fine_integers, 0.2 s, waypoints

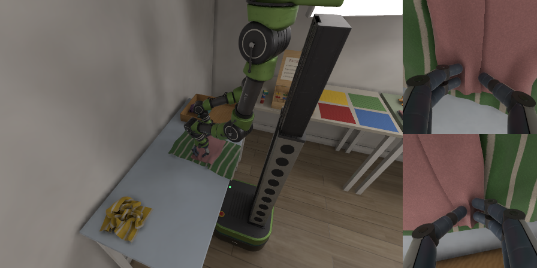R 390 -106 827, 14 0 -99, 99 0 14, 8, tips 0 -13 145, 12 12 147, -12 12 147. L 353 79 825, 10 0 -100, -100 0 -10, 24, tips 0 21 145, 12 -19 147, -12 -21 146. Base. Camera 38 882 1760, 27 -70 -66, -94 -35 0
38978,-10566,82729,21497,21431,1547,759,0,-1300,14531,1152,1152,14688,-1151,1185,14679,35261,7924,82481,-21677,21731,-1081,2431,0,2141,14499,1152,-1927,14658,-1151,-2072,14616,0,0,0

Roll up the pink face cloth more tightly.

38533,-10640,82679,21027,20962,2413,0,0,-852,14528,1152,547,14690,-1152,636,14680,34842,7872,82526,-21454,21510,-1488,1652,0,1741,14500,1152,-1427,14659,-1151,-1669,14616,-1,3,0
